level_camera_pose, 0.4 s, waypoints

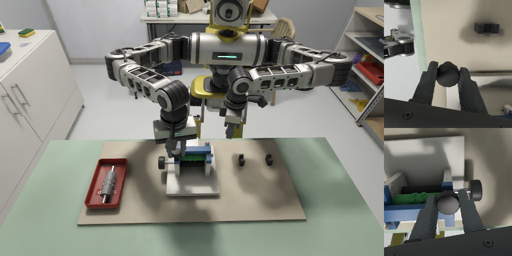R -39 516 412, 0 100 0, -98 0 -20, 28. L 144 553 539, 0 100 0, -22 0 -98, 28. Camera 1498, 1 71 71, 100 -2 0
R490629353500600500402500480028 L536638385500600500478500402028

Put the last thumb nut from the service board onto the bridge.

R490629353500600500423499564000 L536627385500600500478500402000
